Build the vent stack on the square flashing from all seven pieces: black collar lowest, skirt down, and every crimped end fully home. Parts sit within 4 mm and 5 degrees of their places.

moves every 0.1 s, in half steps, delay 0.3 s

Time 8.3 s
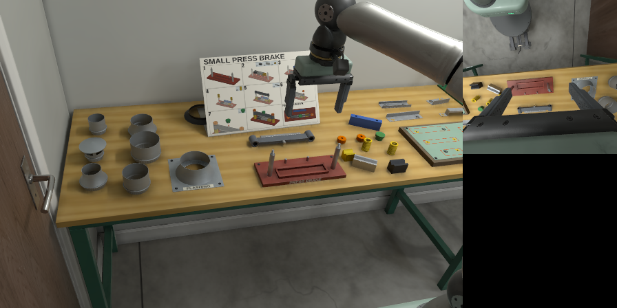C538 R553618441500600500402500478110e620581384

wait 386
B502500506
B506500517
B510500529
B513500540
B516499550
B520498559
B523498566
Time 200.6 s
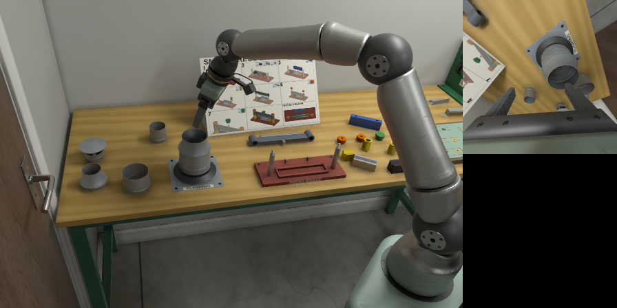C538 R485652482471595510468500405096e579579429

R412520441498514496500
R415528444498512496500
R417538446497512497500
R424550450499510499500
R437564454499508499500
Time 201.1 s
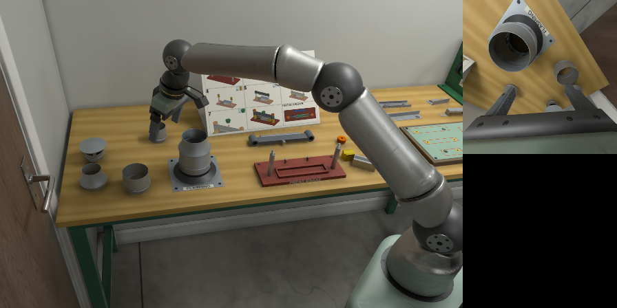C538 R458657465480597511454500411096e554597424

R452566466499508499500
R476554482
R490536493
hold
R500504500500500500500
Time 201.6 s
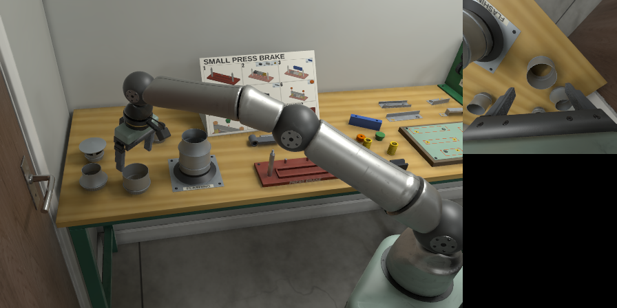C538 R443672455483598511447500415096e540617421

hold
hold
hold
R500500500
R501502499
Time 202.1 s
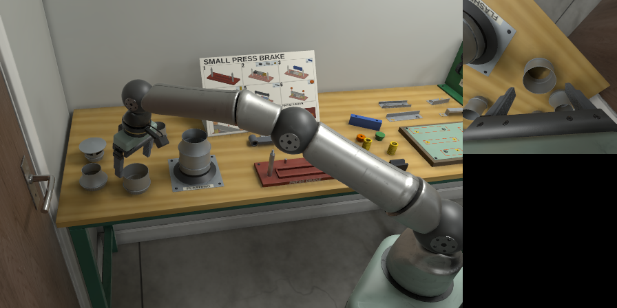C538 R443674454482598511447500415096e539617421

R503504497
hold
hold
hold
hold
hold
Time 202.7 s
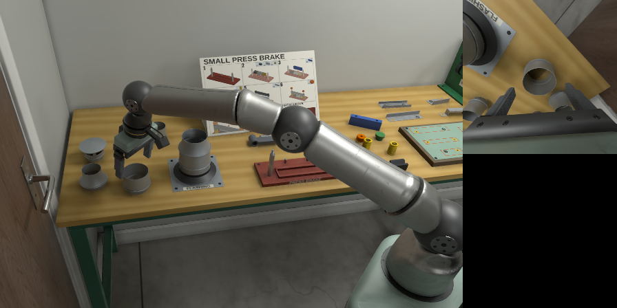C538 R443675454482598511447500415096e540616420

hold
hold
hold
hold
hold
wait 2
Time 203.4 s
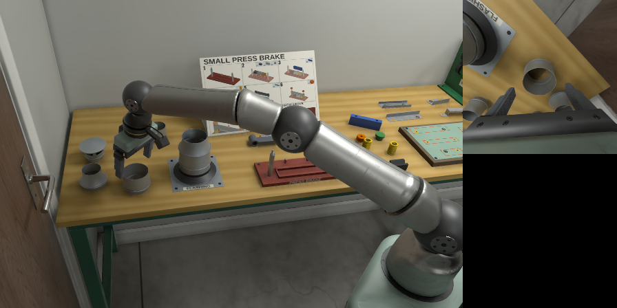C538 R443675454482598511447500415096e540616420

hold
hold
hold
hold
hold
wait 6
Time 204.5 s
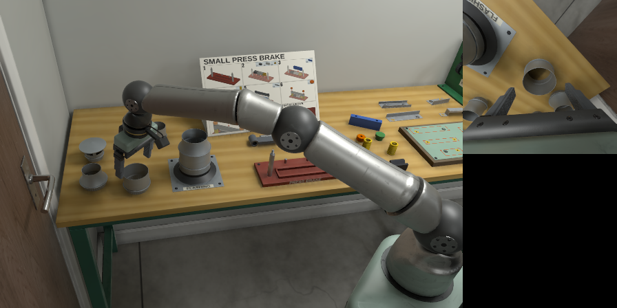C538 R443675454482598511447500415096e540616420

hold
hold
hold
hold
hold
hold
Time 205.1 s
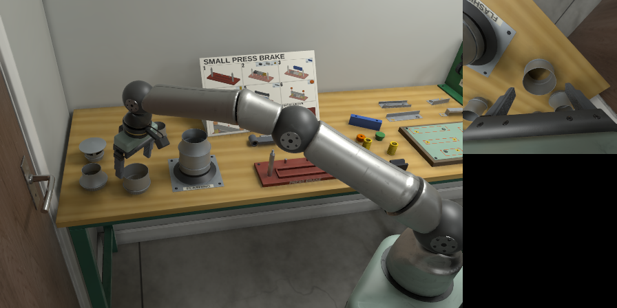C538 R443675454482598511447500415096e540616420

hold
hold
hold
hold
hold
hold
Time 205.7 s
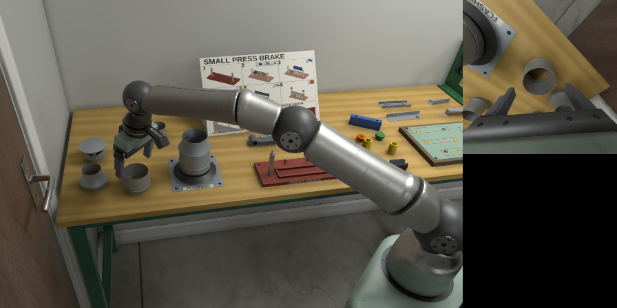C538 R443675454482598511447500415096e540616420

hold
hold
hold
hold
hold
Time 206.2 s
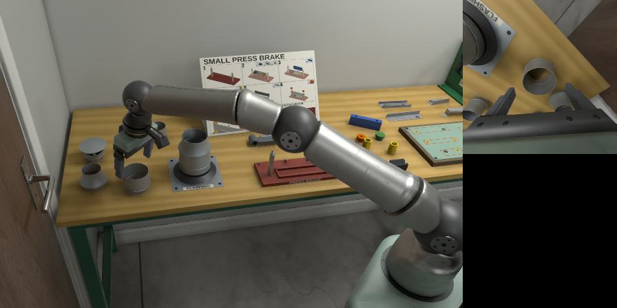C538 R443675454482598511447500415096e540616420

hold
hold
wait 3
R500514500
R500532500
R499548501
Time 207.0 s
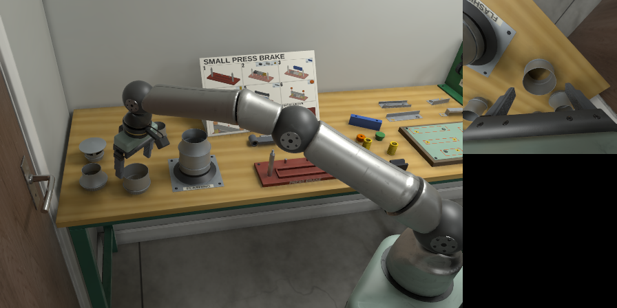C538 R443675454482598511447500415096e540616420

R500554500
R500546500
R500530500
R500514500
hold
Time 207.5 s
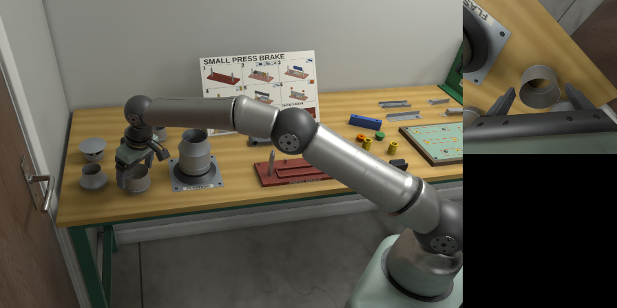C538 R443686454482598511447500415096e539618421

hold
hold
hold
hold
hold
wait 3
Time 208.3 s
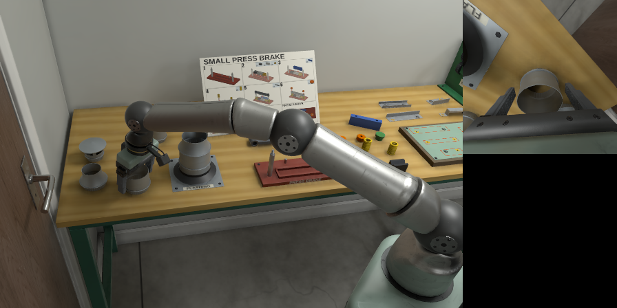C538 R443688454482598511447500415096e539618421

hold
hold
hold
hold
hold
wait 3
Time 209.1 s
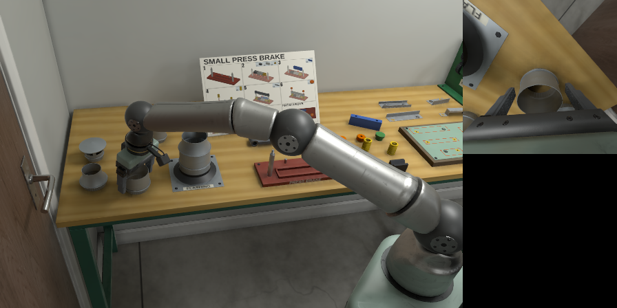C538 R443688454482598511447500415096e539618421

hold
hold
hold
hold
hold
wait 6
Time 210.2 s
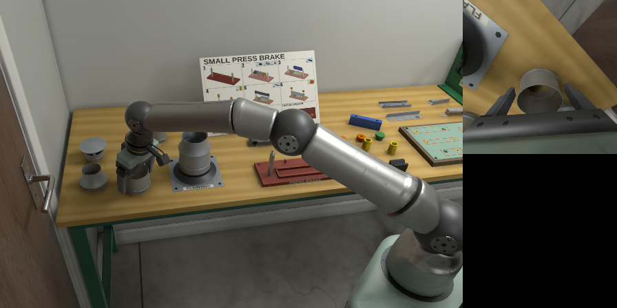C538 R443688454482598511447500415096e539618421

hold
R500500500500500500460
R500500500500500500460
R500500500500500500460
R500500500500500500490
R500500500500500500490
R500500500500500500490
R500496500
